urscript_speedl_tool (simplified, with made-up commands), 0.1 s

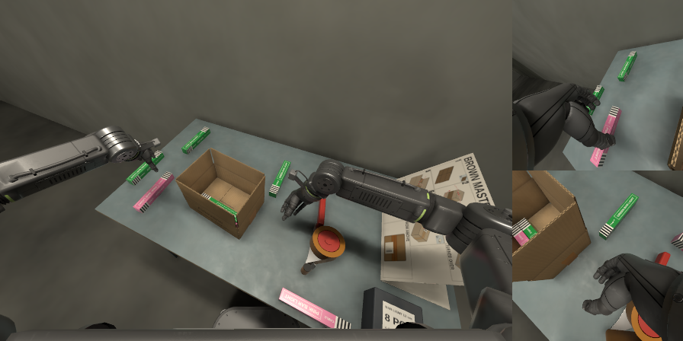R 92 555 284, -53 68 -50, 12 65 75, 40, tips 13 13 105, 18 65 105, 4 65 105, -10 66 102, -23 68 91. L -355 485 442, 12 99 5, 49 -1 -87, 56, tips 13 -5 105, 18 -74 105, 4 -74 106, -10 -74 102, -22 -74 92. Base. Head 0 50. Camera 704, 0 77 64, 100 0 0

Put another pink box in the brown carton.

right: speedl(in_tool([0.000, 0.000, 0.000, 0.00, 0.00, 0.00]), a=5)
right: rq_move(131)
right: set_thumb([0.000, 0.000, 0.000])
right: set_index([0.000, 0.000, 0.000])
right: set_middle([0.000, 0.000, 0.000])
right: set_ring([0.000, 0.000, 0.000])
right: set_little([0.000, 0.000, 0.000])
left: speedl(in_tool([-0.111, -0.127, 0.058, 0.21, 0.19, -0.97]), a=5)
left: rq_move(77)
left: set_thumb([0.000, 0.000, 0.000])
left: set_index([0.000, 0.000, 0.000])
left: set_middle([0.000, 0.000, 0.000])
left: set_ring([0.000, 0.000, 0.000])
left: set_little([0.000, 0.000, 0.000])
set_base([0.000, 0.000, 0.00])
set_head([0.00, 0.00])
